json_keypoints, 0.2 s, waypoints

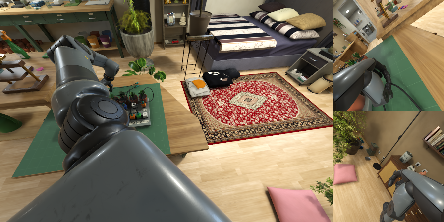R 391 -338 297, -1 0 -100, -20 -98 0, 28, tips 17 16 108, 27 77 109, 6 44 75, -13 40 67. L 240 775 31, 1 1 -100, 88 -47 0, 0, tips 18 -38 108, 24 -50 109, 6 -45 63, -14 -43 56. Base. Head 43 54. Camera 103 49 623, 42 40 -81, 68 -73 0
{"right": {"points": [392.0, -338.4, 417.4, 395.7, -315.0, 297.3, 386.1, -361.6, 297.4], "thumb": [17.4, 16.3, 107.9], "index": [26.7, 76.8, 108.7], "middle": [5.6, 44.0, 74.8], "ring": [-13.1, 40.1, 66.7]}, "left": {"points": [239.6, 774.2, 150.5, 249.3, 770.2, 30.6, 231.6, 779.5, 30.5], "thumb": [17.8, -38.0, 107.7], "index": [24.2, -49.9, 109.3], "middle": [5.6, -45.2, 63.2], "ring": [-13.5, -42.6, 56.1]}, "base": [0.0, 0.0, 0.000], "head": [0.752, 0.951]}

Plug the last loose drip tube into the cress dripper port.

{"right": {"points": [392.5, -338.8, 417.0, 396.0, -315.0, 297.1, 386.5, -361.3, 297.0], "thumb": [17.5, 16.3, 108.2], "index": [26.4, 76.8, 108.4], "middle": [5.6, 43.9, 74.6], "ring": [-13.4, 39.6, 66.8]}, "left": {"points": [239.9, 774.6, 150.0, 249.5, 770.4, 30.1, 231.8, 779.8, 30.0], "thumb": [18.8, -50.5, 101.4], "index": [23.2, -38.9, 101.1], "middle": [5.6, -45.2, 63.1], "ring": [-13.4, -42.3, 56.3]}, "base": [-0.1, 0.0, 0.001]}
